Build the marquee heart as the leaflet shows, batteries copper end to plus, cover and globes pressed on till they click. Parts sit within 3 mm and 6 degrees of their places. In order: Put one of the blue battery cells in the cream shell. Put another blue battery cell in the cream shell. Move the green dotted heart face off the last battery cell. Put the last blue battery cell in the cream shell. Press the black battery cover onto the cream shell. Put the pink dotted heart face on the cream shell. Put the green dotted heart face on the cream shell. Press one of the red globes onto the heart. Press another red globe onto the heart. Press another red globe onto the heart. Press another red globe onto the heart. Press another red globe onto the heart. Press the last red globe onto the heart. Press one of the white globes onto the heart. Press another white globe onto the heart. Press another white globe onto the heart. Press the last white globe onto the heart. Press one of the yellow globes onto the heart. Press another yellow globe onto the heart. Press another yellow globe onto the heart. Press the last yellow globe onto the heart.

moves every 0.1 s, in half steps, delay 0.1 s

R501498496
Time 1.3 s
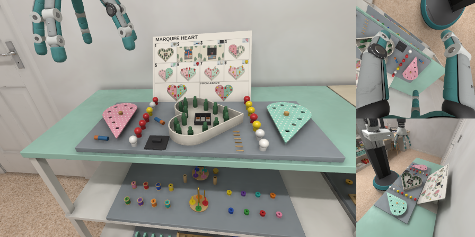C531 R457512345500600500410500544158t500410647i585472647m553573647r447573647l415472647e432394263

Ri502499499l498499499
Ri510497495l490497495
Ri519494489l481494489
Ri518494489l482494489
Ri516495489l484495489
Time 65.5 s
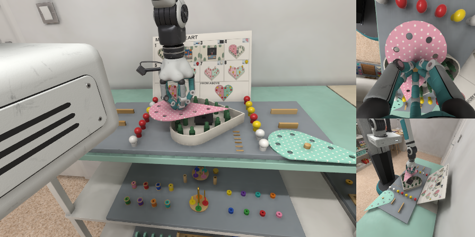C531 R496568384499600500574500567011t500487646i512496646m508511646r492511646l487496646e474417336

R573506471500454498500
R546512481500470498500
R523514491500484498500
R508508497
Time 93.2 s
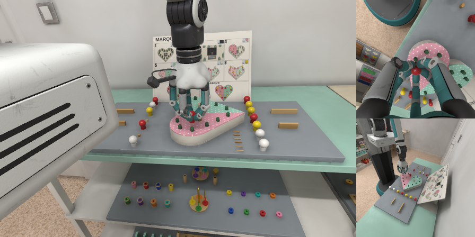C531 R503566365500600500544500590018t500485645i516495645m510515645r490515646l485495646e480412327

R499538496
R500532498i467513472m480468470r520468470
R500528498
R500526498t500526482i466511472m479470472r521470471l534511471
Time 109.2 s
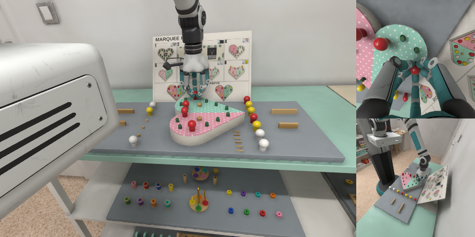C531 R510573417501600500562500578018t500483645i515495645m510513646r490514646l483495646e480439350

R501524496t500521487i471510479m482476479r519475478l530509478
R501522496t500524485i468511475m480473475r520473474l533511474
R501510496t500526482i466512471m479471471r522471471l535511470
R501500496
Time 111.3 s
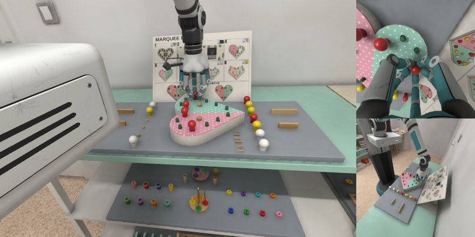C531 R509573417501600500562500578025t500478645i519493645m513515645r488516646l480494646e480439350

R516456498t500501500i501500500
R550462499t500499501i503499501m501503501r499502501l498499501
R585480502i504499502m502503502r498503501
R606494503t500498501m502503502l498499501
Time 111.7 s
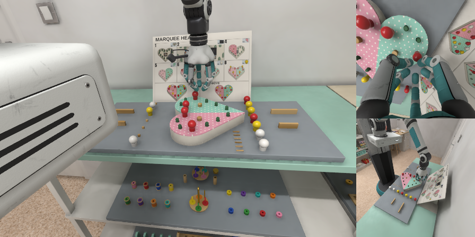C531 R517566417501600500562499578027t500478645i520493645m513517645r487517646l479494646e482436348

R607498502t500498501m501502501
R605498501l499499500
R603498501i501500500l499499500
R604502503502500500500
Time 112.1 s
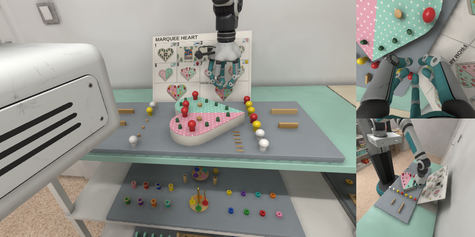C531 R540566418500600500562500578032t500476646i522492647m514519646r486519646l478493646e492445347

R599510501
R579526500
R553542500
R524540500
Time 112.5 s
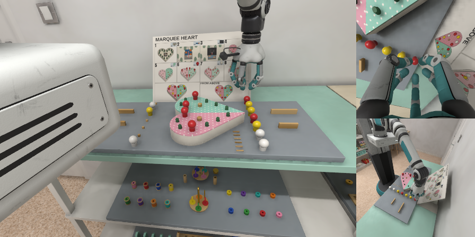C531 R558570419500600500562500578032t500476647i523492647m514519646r486519646l477492646e502461346

R508528499
R500512498
R499504496500500500500
hold
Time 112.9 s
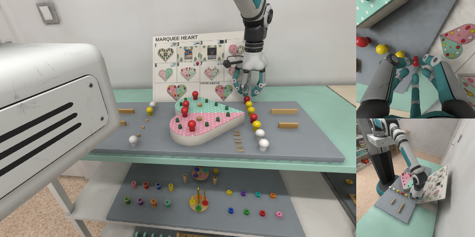C531 R561576419500600500562500578032t500476647i523492647m514519646r486519646l477492646e504469346

hold
R498498498
hold
R498496498
R496496499
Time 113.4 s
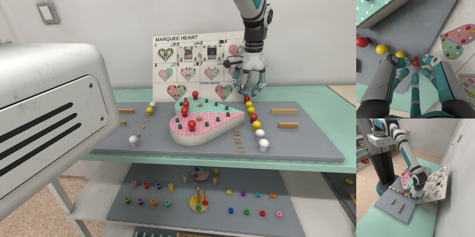C531 R561576419500600500562500578032t500476647i523492647m514519646r486519646l477492646e504469346

hold
hold
R500498498
hold
R500508498
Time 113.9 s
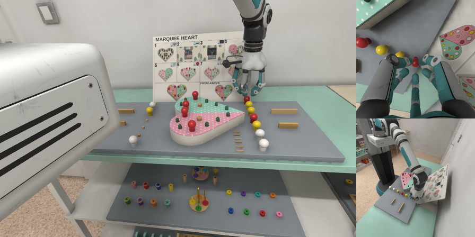C531 R560576419500600500562500578032t500476647i523492647m514519646r486519646l477492646e503469346

R500524498
R498532498
R498526498
R500514498t500503500i497501500m498497500r502498500l503501500
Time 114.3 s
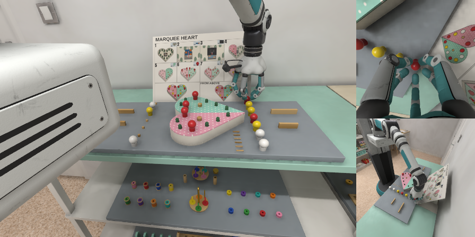C531 R560580420500600500562500578032t500476647i523492647m514519646r486519646l477492646e504473347

R500506498t500507500i493502500m496495500r504495500l506502500
R499502496t500505500i495502500m497496500r506492500l509503500
R499502496t500505500i495502500m497496500r503496500l505502500
R500502498t500501500i495502500m499500500r501500500
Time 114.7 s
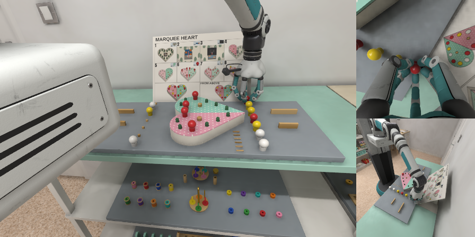C531 R560583420500600500562500578023t500481647i519494647m512516647r488516647l481494647e504476347

Rt500511494i485505491m490487491r509488491l514505491
R498502498t500521486i472509479m482476479r517476479l527509479
Rt500528480i464511468m477469469r523469469l536511469
Rt500521486i471509478m482475478r519475478l529509478
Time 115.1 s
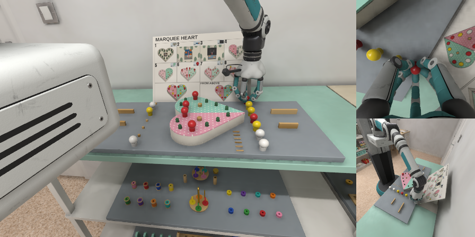C531 R560583420500600500562500578019t500483646i516495646m510514646r489514646l484495646e504476347

Rt500518489i475508482m484478482r517478481l526507482
hold
Rm483479482
hold
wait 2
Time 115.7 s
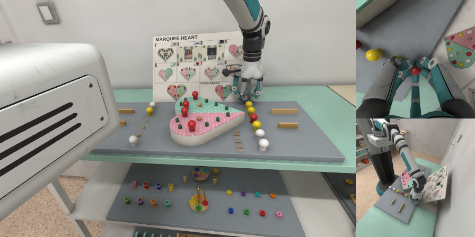C531 R560583420500600500562500578018t500484645i515495646m510514645r490514646l484496646e504476347

hold
R501496496
hold
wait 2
R497472496r517477481l526506482
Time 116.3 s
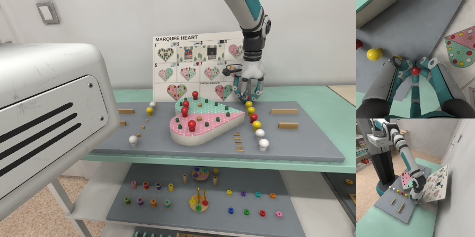C531 R560583419500600500562500578018t500484645i515495646m510514645r490514646l484496646e504476347

R495442495
R485418484t500519488i474509480m482478480r518476479l528506480
R471414470t500518489i475508482m483479482r517478481l527506482
R454428452t500519488i474509481m482478481r518476480l528507480
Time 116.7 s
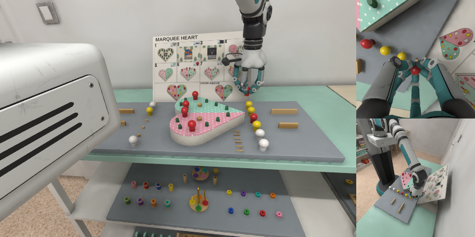C531 R559573418500600500562500578018t500483645i515495646m510514645r489514646l484495646e503464346

R442454438t500523485i469510475m479474475r521472474l533508475
R433476429t500521487i472509479m481476479r519475478l530507478
R430490425t500523485i469510475m479474475r521472474l533508475
R433500429t500520487i472509479m481477479r519475478l530507478
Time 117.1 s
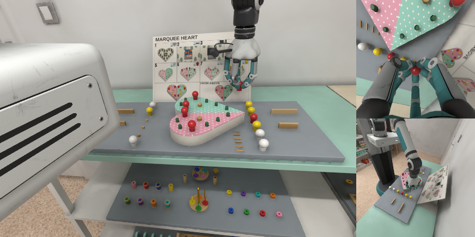C531 R548562406500600501562499578018t500484645i515495645m510514645r489514646l484495646e497439340

R442506438t500523485i469510475m479474475r521473474l533508475
R461512457l533508474
R481516479t500521487i472509479m481476479r519475478l530507478
R493512491t500518489i475508482m483479482r517478481l527506481
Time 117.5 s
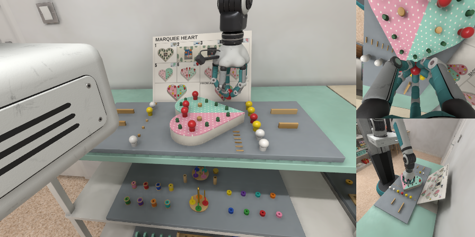C531 R535564393500600500562500578018t500484645i515495645m510514645r489514646l484495646e493428336

hold
hold
hold
R500516500
R498534500
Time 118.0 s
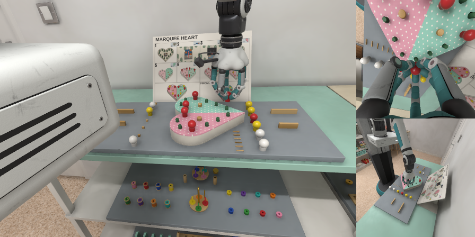C531 R535565393500600500562500578018t500483645i515495646m510514645r489514646l484495646e493429336

R498538500
R500534498
R500530498
R499526496
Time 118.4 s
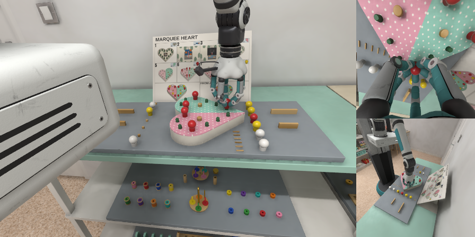C531 R535573393500600500562500578018t500483645i515495646m510514645r489514646l484495646e495434339

R499524496t500521486i471509478m482476478r519475478l529509478
R499520496t500523484i468510475m480473475r520473475l532510475
R499510496t500526482i466511471m479471472r522471471l535511471
R499498496
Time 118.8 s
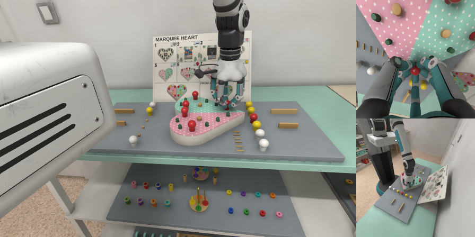C531 R535574393500600500562499578017t500484645i515495645m510513645r489513645l484495645e495435339

R499492496
R500486498
Rt500521487i471509479m482476479r519475479l529509479
Rr518475479
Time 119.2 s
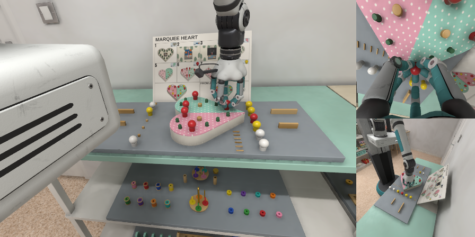C531 R534573393500600500562500578017t500484645i515495645m510513645r490513645l484495645e495434339

Rt500523484i468510474m480474475r520473475l532510475
Rt500526482i465511470m478471471r522470471l535511471
Rt500520487i472509479m482477480r518476480l528508480
R502498498t500507497i490503495m493491495r506491495l510503495
R502502498t500499500i501500500m500501500r500501500l499500500
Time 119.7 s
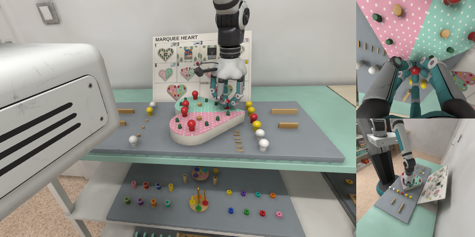C531 R534573393500600500562500578018t500483645i515495646m510513645r490513645l484495645e494433339

R500502498
Rt500499499m500500499r500500499l500500499
Ri500500499m500500499r500500499l500500499
Rt500498499i502499499m501502499r499502499l498499499
Rm502502499
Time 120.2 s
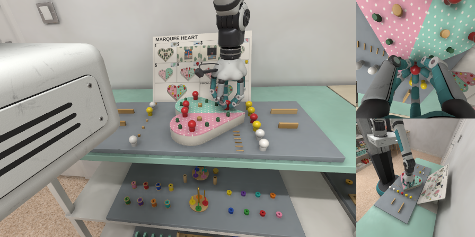C531 R535573393500600500562500578023t500481646i518494646m512515646r488516646l481494646e495434339

Rt500498500i502499500
R499494496t500500501m500500501r500500501l500500501
R501476496t500500501i502500501m500500501r500500501l500500501
R507456495500504500500t500499501m500501501r500501501l500500501
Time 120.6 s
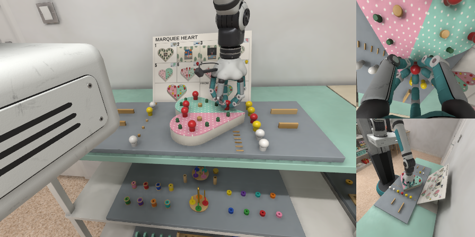C531 R534572393500600500562500578027t500479646i520493646m513517645r487517646l480494646e495433339

R536454485500520500500m500501501
R567468474500538500500l499499500
R584494467500548500500
R582516468500546500500
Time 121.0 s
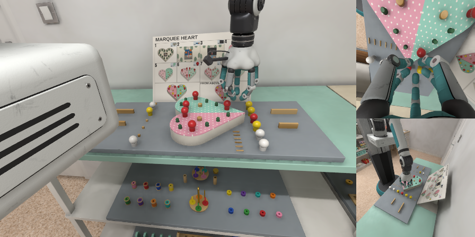C531 R544565390500600500576500565028t500478646i521494646m513518647r487518646l479493646e496430334

R559538475500534500500
R534548485500520500500
R513542492
R504526497502502498500
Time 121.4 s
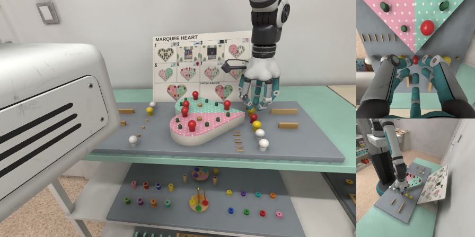C531 R556573385499600500588501547028t500478646i521494646m513518647r487518646l479493646e504438333

R498510498
R498502498
hold
hold
hold
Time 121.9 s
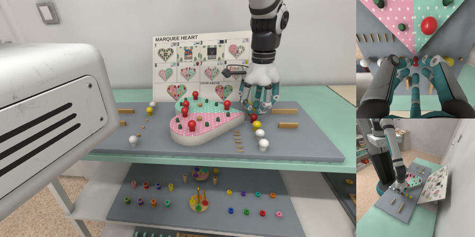C531 R556576385500600501588500547028t500478646i521494646m513518647r487518646l479493646e505440334

hold
R498516498
R498532498
R500532498
R500520500500500500500t500501500i499500500m499499500r501499500l501501500
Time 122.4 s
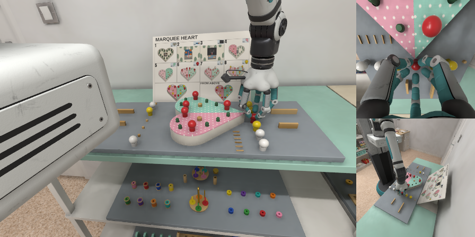C531 R555579385500600500588500547028t500478646i521494646m513518647r487518646l479493646e506443335

R500510498t500504500i496501500m497496500r503496500l504502500
R500504498
R500502498t500504500i496501500m497496500r503496500l504501500
R498502498t500499500i500499500m499499500r500499500l504501500
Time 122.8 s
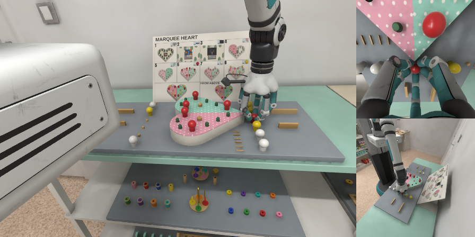C531 R556583385500600500588500547022t500481647i518494647m511515647r489515647l482494647e507445336

R498504498t500505498i493502497m495493496r505493496l507502497
Rt500516491i478507486m486481485r514481485l521507486
Rt500526483i467511474m479471473r521471473l532510474
Rt500527481i464512470m477469469r522469469l535512470
Rm478470470r522470471
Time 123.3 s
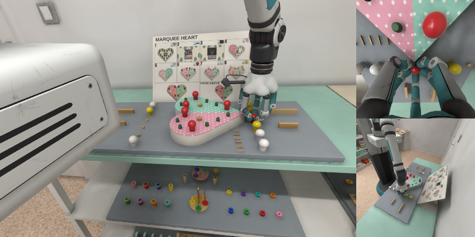C531 R556583385500600500588500547018t500483646i517495646m510513646r490514646l484495645e507445336

Rr521470471l533511472
R500498498i465510471
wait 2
R500472498
R496444499500502500500
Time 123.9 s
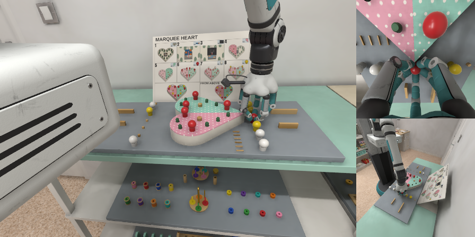C531 R556583385500600500588500547017t500483645i516495645m510513646r490514646l484495645e507445336

R485418496500504500500
R471410494500508500500
R444426490500514500500
R421454487498520500500
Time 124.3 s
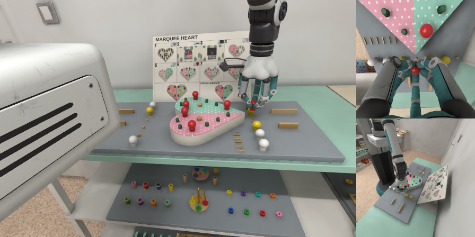C531 R554571385500600501589500545017t500483645i516495645m510513646r490514646l484495645e502433332

R415482486498522500500
R426500489500520502500
R452512491500514502500
R479516495l533512472
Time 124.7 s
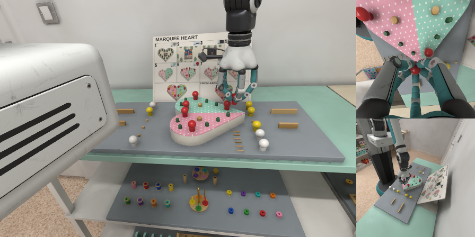C531 R536563383500600500595500530017t500483645i516495645m510513646r490514646l484495645e493423331

R493512497
hold
R500498498
hold
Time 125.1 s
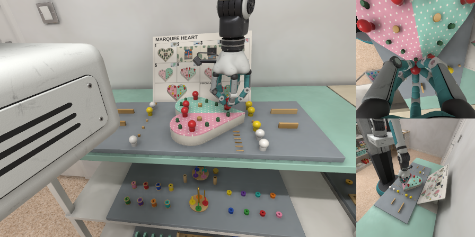C531 R533566382500600500596500527017t500483645i516495645m510513646r490514646l484495645e493424332

hold
hold
hold
R502500498
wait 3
R500516500
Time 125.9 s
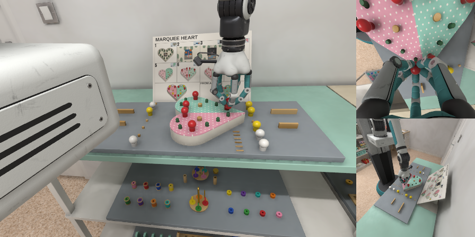C531 R533566382500600500596500527017t500483645i516495645m510513646r490514646l484495645e493424332

R500532500
R500538498
R500534498i465509471l533513472
R500530498
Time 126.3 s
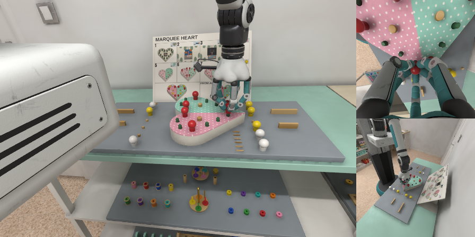C531 R533571382500600500596500527017t500483645i516495645m510513646r490514646l484495645e495428334

R500524498
R500524498i466511472l534511472
R500522498
R500512498
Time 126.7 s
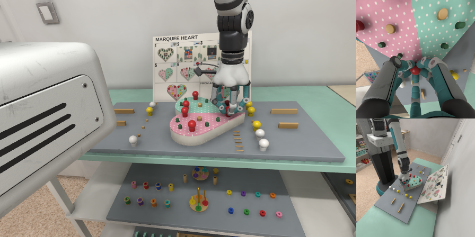C531 R534574382500600500596500527017t500483645i516495645m510513645r491514645l484495645e496430335

R500500498500502500500
R500494498
R500488498
hold
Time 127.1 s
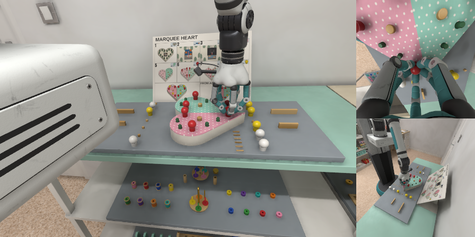C531 R533573382500600500596500527017t500483645i516496645m510513645r491514645l484495645e495429335

hold
hold
hold
R502498498t500520488i472508480m482476480r517476480l527509481
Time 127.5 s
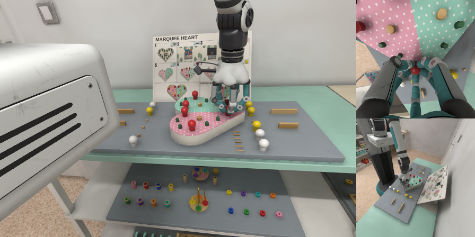C531 R533573382500600500596500527017t500483645i516495645m510513645r491514645l484495645e495428334

R502502498t500507497i490503495m493491495r506491495l510503495
R500502498t500499500i500501500m500499500r500500501l501500500
Ri501500500m500500499r500500499l500500499
Rt500500499m500500499r500500499l500500499
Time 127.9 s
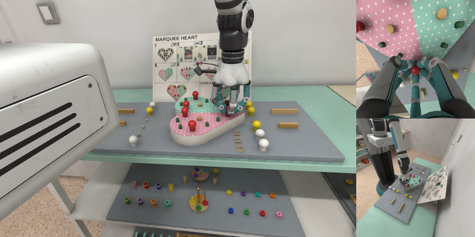C531 R534573382500600500596500527020t500482646i517495646m510514647r490514646l483494646e495429334

Rt500500499i500500499m500500499r500500499l500500499
Rt500498499i502499499m501502499r499502499l498500499
hold
R500494498t500499499i500500499m500500499r500500499l500500499
R501472496500498500500t500501500i499500500m500499500l501500500
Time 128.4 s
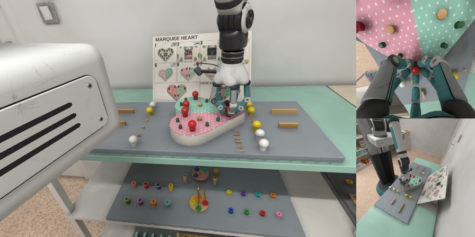C531 R534573382500600500596500527025t500479645i520494645m512516646r488517645l481494645e495429334

R508452489500496500500i499500500m500499500r500499500l501500500
R533454463500490500500t500500501i501499501m501501501r499501501l499500501
R557472437500482500500t500499501m501502501l498499501
R572494425500478500500t500498501i502499501
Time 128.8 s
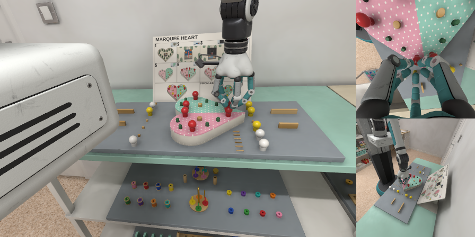C531 R536566379500600500595500530024t500480645i519494645m512516645r488516645l481494645e495424330

R570512427500478500500r499501501l498499501
R554534443500484500500
R535550462498490500500
R515546482498494498500
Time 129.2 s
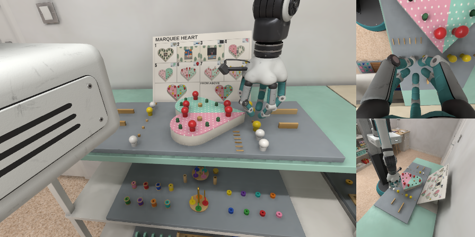C531 R550568365500600501590500544027t500478646i521493646m513517646r487518646l479493646e503425323

R503530493
R498514498
hold
hold
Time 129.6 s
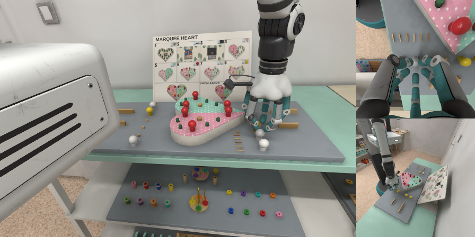C531 R553576363500600500589500547028t500478646i521493646m513517646r487518647l479493646e507430325

R500498498
R500502498
R500516498
R498530498
R498530498
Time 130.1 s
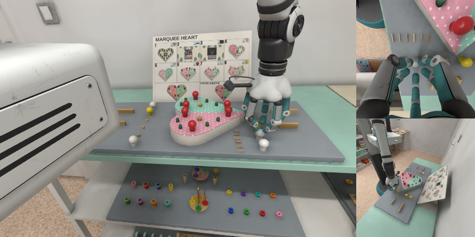C531 R553577363500600500589500546028t500478646i521493646m513517646r487518647l479493646e507431325

R500520498t500501501i499500501m499499501r501498500l501501501
R500510498t500504501i496501501m497497501r503496500l504502501
R498504498i496501500m497496500l504502500
R498502498t500506500i494502500m496495500r503495500l506502500
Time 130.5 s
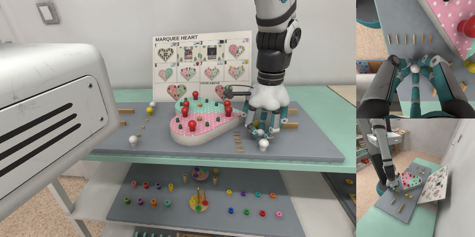C531 R553582363500600500589500546026t500479647i520493647m512517647r488517647l480494647e509435326

R500502498t500502499i497501499m498497499r501498499l503501499
R500504498t500512493i484505490m490486490r510486490l517505490
Rt500522485i471509478m482475477r518476478l529509478
Rt500525483i467511474m480472473r520473474l532510474
